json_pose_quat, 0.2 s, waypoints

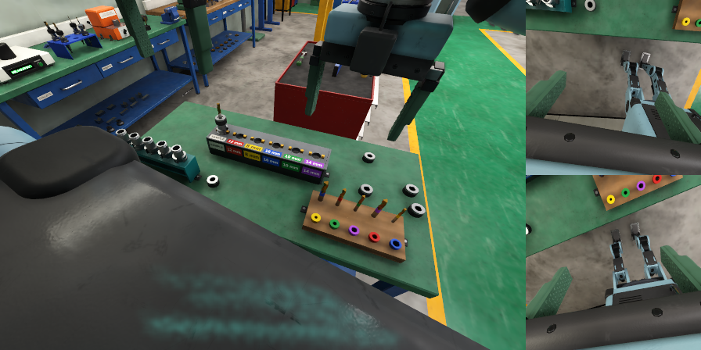R 358 58 420, 0 0 -100, 0 -100 0, 110. L 289 317 478, 0 0 -100, 0 -100 0, 110. Base. Head 30 49. Camera 71 38 590, 57 33 -76, 50 -86 0
{"right": {"position": [0.358, 0.058, 0.420], "rotation": [0.001, -1.000, 0.000, -0.002], "gripper": 0.110}, "left": {"position": [0.289, 0.317, 0.478], "rotation": [0.001, 1.000, 0.000, 0.001], "gripper": 0.110}, "base": [0.000, 0.000, 0.000], "head": [0.528, 0.861]}

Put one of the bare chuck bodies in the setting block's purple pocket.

{"right": {"position": [0.361, 0.059, 0.420], "rotation": [0.000, -1.000, 0.000, -0.001]}, "left": {"position": [0.292, 0.318, 0.478], "rotation": [0.001, 1.000, 0.000, 0.000]}, "base": [0.024, 0.005, 0.065]}
